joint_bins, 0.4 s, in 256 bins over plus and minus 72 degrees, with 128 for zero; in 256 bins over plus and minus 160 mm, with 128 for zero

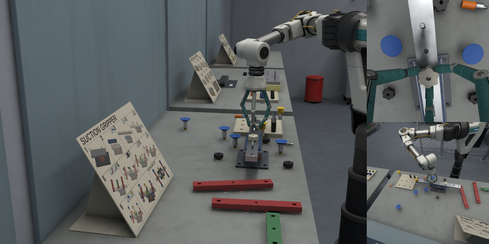R joints 85 109 -102 132 -100 77 85, 224 -414 118, -1 0 -100, -48 88 0, 29, tips 0 -21 198, 20 8 199, -17 13 199. Torso joints 457. Base. Camera 907 1117 603, -24 -93 -27, -97 25 0

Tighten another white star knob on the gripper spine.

128 127 128 128 127 128 158 21 128 128 128 127 130 129 127 127 128 128 128 128 128
